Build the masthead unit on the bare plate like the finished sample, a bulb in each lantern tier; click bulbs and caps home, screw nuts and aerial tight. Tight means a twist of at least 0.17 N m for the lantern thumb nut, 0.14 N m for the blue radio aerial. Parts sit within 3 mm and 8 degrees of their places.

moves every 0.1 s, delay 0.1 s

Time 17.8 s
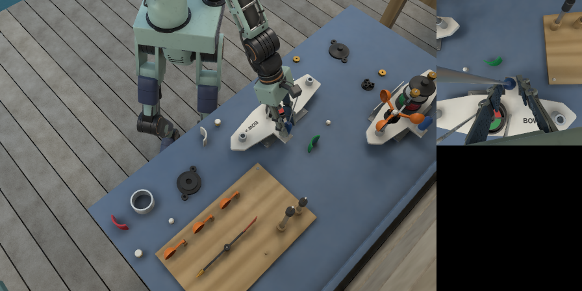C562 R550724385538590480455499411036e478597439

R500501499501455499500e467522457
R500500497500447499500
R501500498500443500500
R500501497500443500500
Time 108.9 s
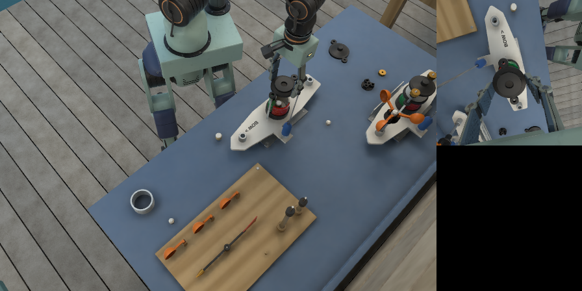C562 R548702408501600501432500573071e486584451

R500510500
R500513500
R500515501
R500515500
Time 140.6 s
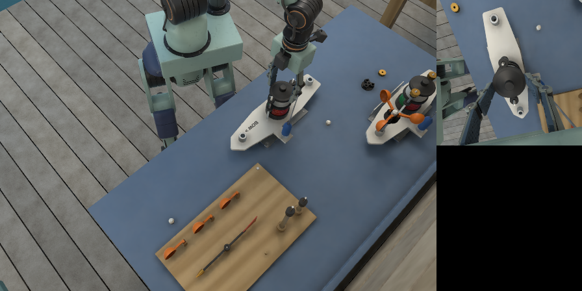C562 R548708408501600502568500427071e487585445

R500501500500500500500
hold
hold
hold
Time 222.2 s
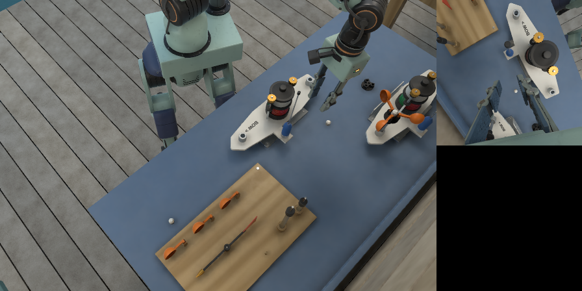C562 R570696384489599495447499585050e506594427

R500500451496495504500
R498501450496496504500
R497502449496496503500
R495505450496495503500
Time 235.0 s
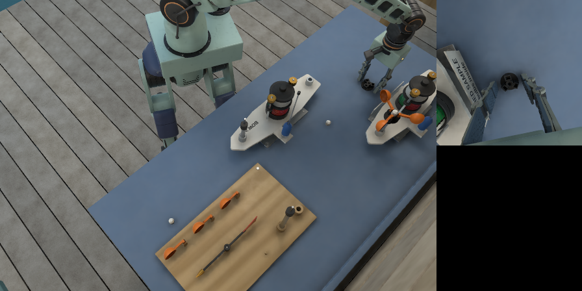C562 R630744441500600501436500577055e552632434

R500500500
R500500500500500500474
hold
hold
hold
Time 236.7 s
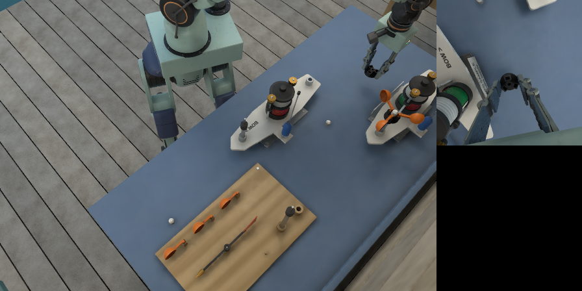C562 R623719439501600501435500576039e538613433

R460468485
R456474483
R453480482500499501500
R453485482
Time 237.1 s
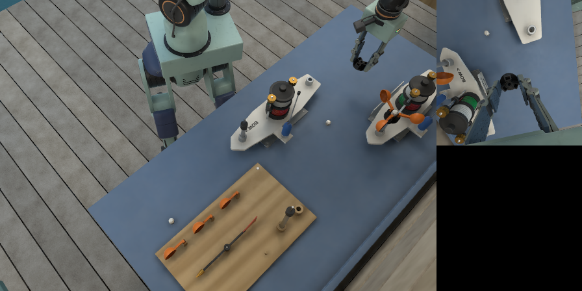C562 R607707433501600501435500576039e525602433

R451489481
R450491481e461481506
R451493481
R450494480500499502500
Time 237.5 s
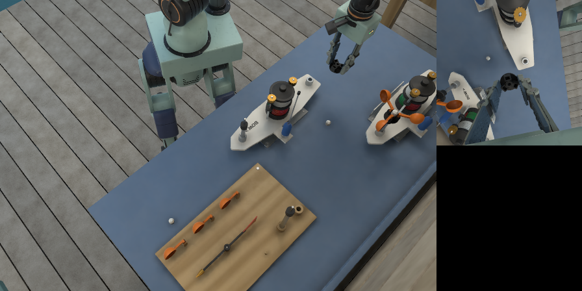C562 R583700424501600501434500575039e502589437

R451494479
R452493478
R452493477
R452493476
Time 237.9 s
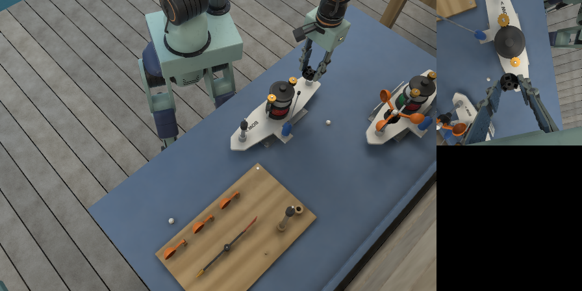C562 R565698416501600500433500575039e491585444

R454494475500499501500
R456494473
R458493470
R459493467500500501500
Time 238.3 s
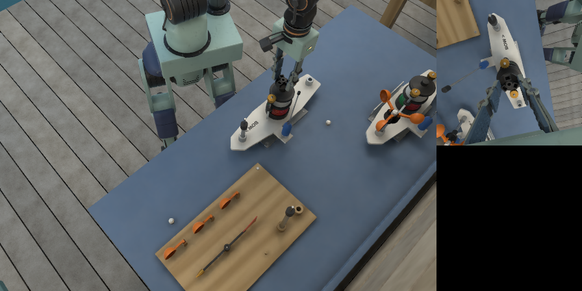C562 R542694403501600500433500574039e481583455

R461495464
R464498463500499501500
R470505467
R476511473
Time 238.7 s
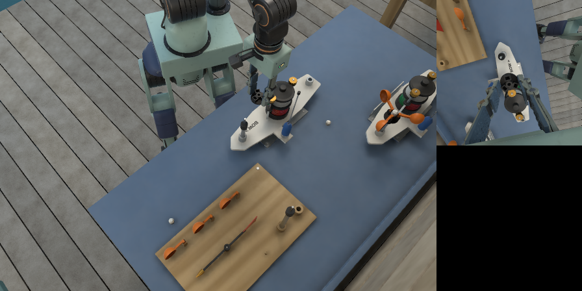C562 R526693390501600501432500574039e480583454

R486514483
R494514492
R498509498
hold
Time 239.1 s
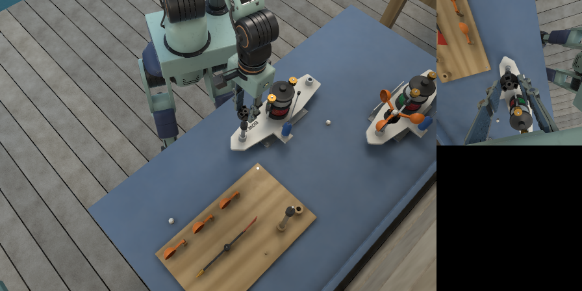C562 R519699381500600501432499573039e481584448

hold
hold
R502502499500499500500
R502504499
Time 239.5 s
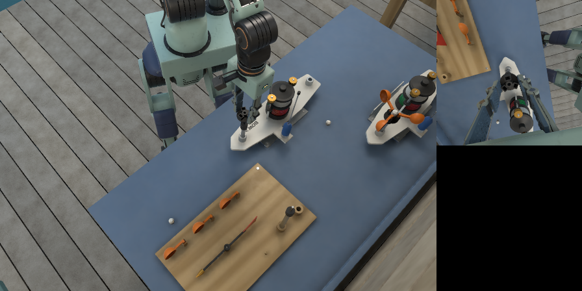C562 R519699382500600500432500573039e481584447

R501506499499499499500
R500506500
R500505500
R501506500
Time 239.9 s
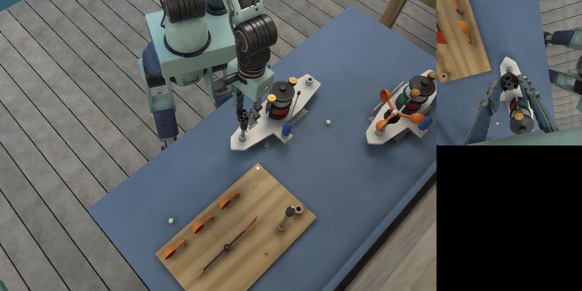C562 R519701381501600499431501572039e481584447

R501508500
R500510500
R499510500
R500510500
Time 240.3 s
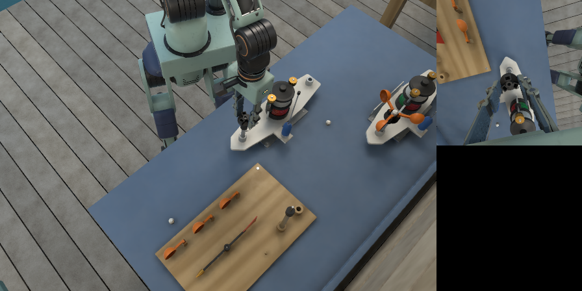C562 R519705381501600500431501572039e482584444

R500508500
R500505500
R500502500
R500501500
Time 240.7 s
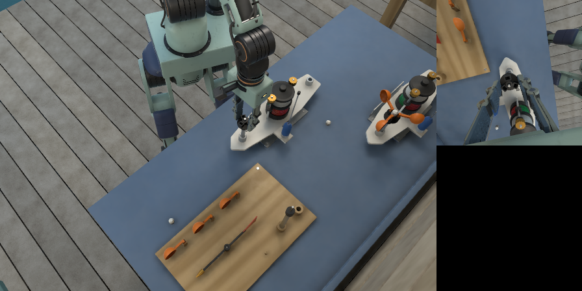C562 R519708381501600499431501572039e483584443

hold
hold
R500501500500500500512
hold
R500500500
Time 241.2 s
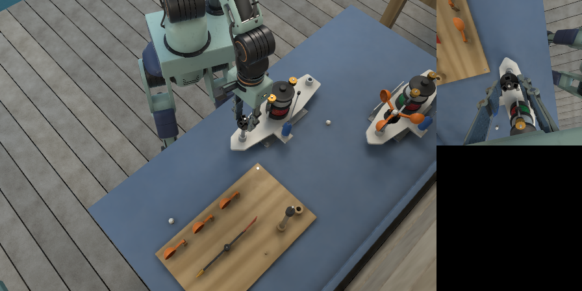C562 R519708381501600499431501572049e483584442

hold
hold
hold
R500496500
R500491500
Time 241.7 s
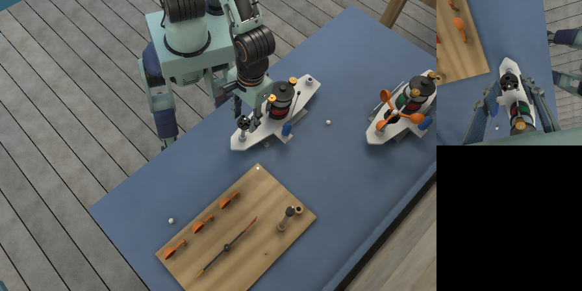C562 R519708381501600499431501572051e482584443

R500487500
R500485500
R500479500
R499475500
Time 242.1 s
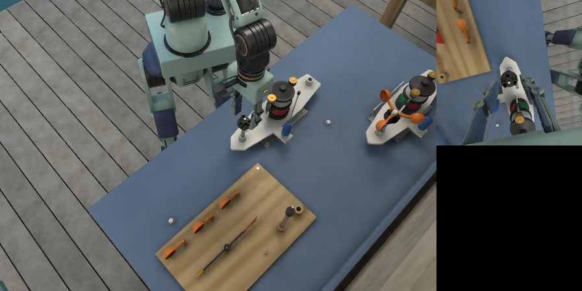C562 R519703381501600499431501572051e481584446

R499479500
R500486500
hold
hold
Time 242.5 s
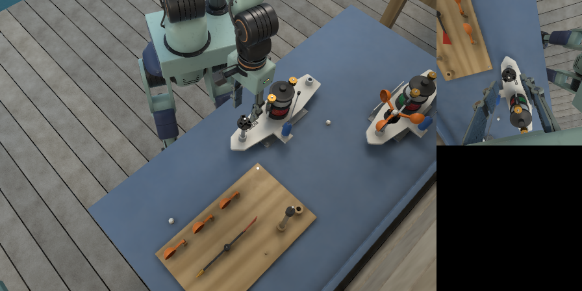C562 R519694381501600499431501572051e480583451

R500500500
hold
B499499500
B498495500
B497488500
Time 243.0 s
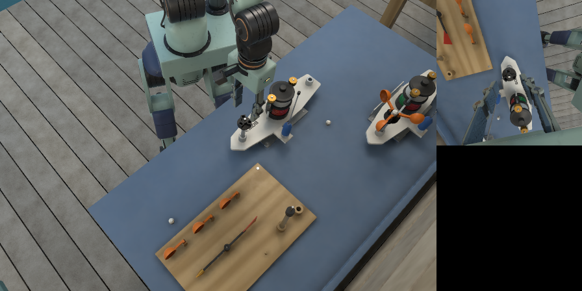C562 R519694381501600499431501572051e480583451

B496480500
B495474500
B494471500
B494472500
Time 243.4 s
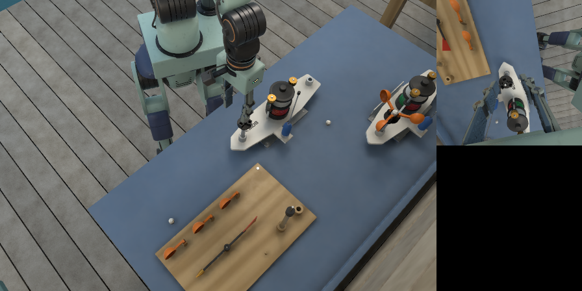C562 R509694380501600499431501572051e468583450

B495478500
B497486500
B499494500
hold
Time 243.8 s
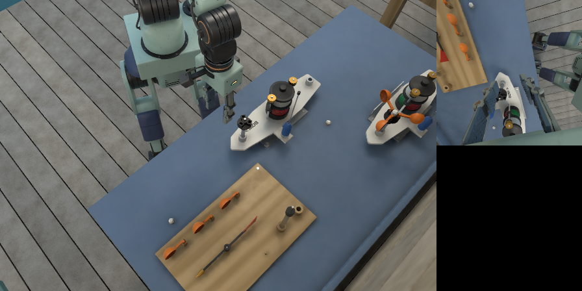C562 R501694379501600499431501572051e462583449

hold
hold
hold
hold
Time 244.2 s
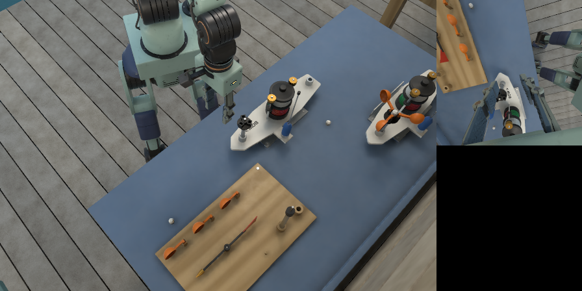C562 R501694379501600499431501572051e462583449

R496501492500500500493
R491502482
R485505472
R481508465
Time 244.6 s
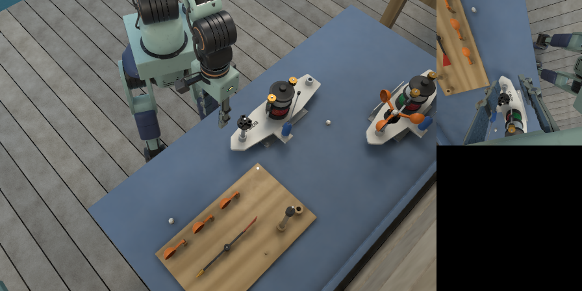C562 R498694374501600500431501572044e462583446

R477510458
R476511454500500500500
R475512453
R474513452
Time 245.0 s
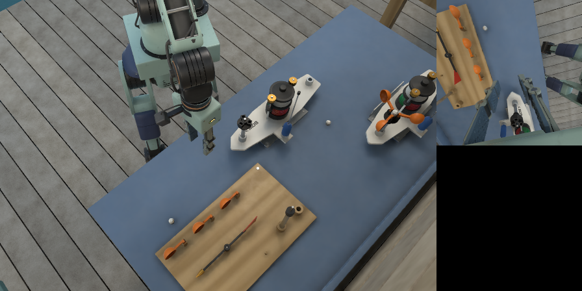C562 R486700353501600500431500572044e463588428

R475516453499501500500
R477520455
R479526458
R480532462
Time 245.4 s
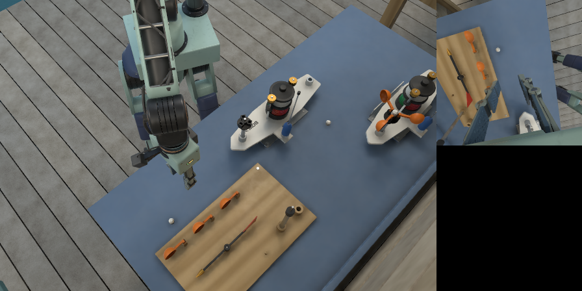C562 R475709333501600500432500573044e462596409

R484539468
R487544474500500500500
R492543483
R496539490
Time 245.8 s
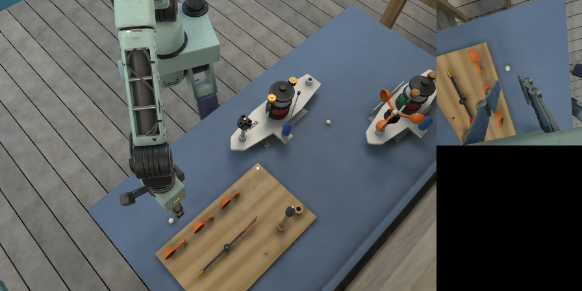C562 R468727322501600502431500573044e461607394

R499529496
R500520499
R501510500
R501503500
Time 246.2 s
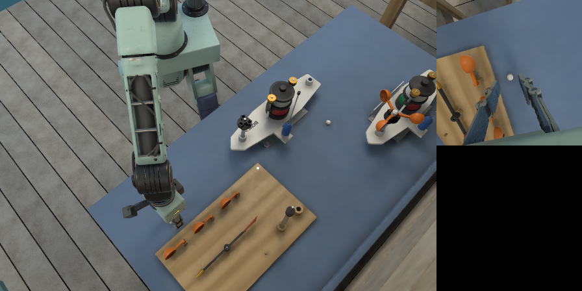C562 R468737321501600501432500573044e461612390

hold
hold
R498505501499501500483
R496511501
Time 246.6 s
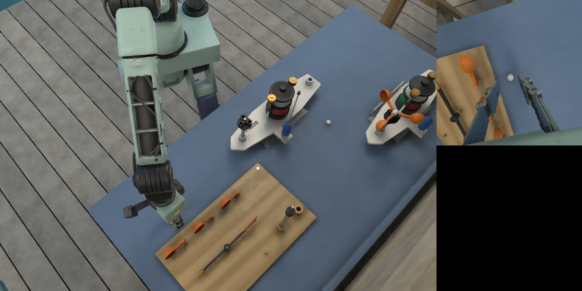C562 R468737320501600500432501573044e461612390

R497512500
R499509500
R500507500
R500506500
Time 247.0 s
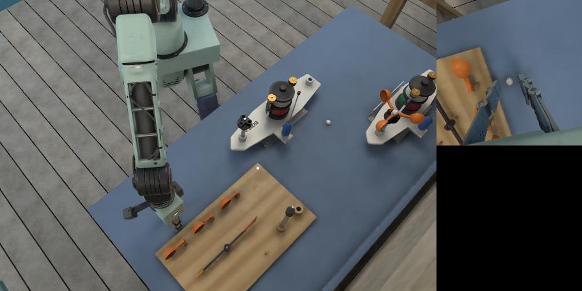C562 R467742321501600500432501574039e461613388

R500504500
R500502500
R500501500
R500501500500500500473
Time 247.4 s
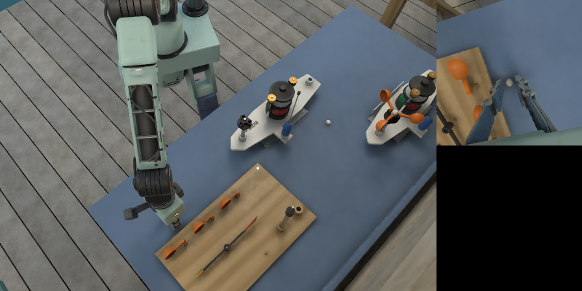C562 R467743321501600500432501574027e461614387

hold
hold
hold
hold
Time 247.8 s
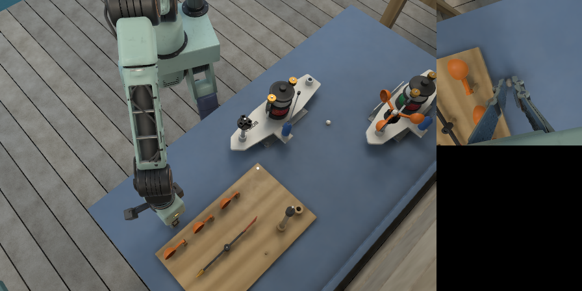C562 R467744321501600500432501574014e461614387

hold
hold
hold
R500491500
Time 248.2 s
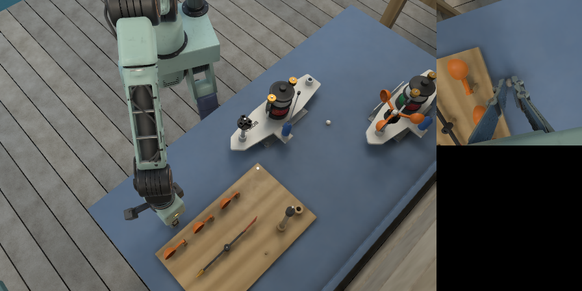C562 R467744321501600500432501574013e461614387

R501482501e497491508
R503471504e497485513
R505465507e500481518
R509460512e503478523
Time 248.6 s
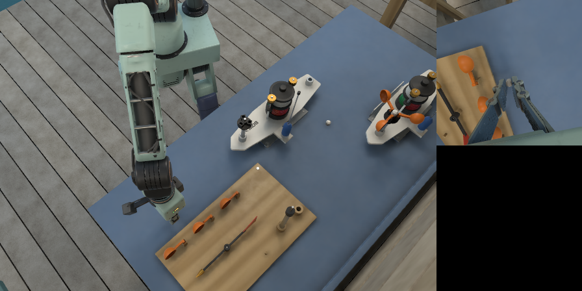C562 R468732322501600499432501574013e460608393

R514460518e504477527
R519462523
R522466528
R526471531
